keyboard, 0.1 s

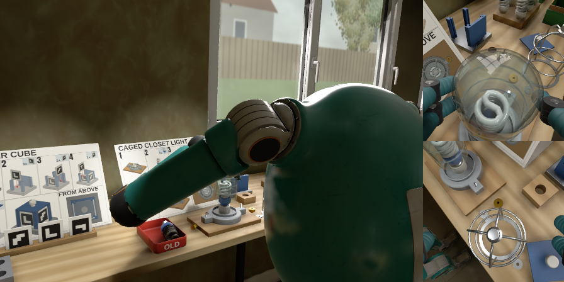R 273 306 1200, -53 85 -3, 7 8 99, 123, tips 0 -71 146, 12 69 147, -12 69 147. L 57 332 1106, 37 57 73, 89 0 -45, 74, tips 0 48 145, 12 -43 147, -12 -42 147. Base. Camera 512, 0 19 98, 100 -3 0

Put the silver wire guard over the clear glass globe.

R> d4 f3 q3 j3 x1 L> f7 x15
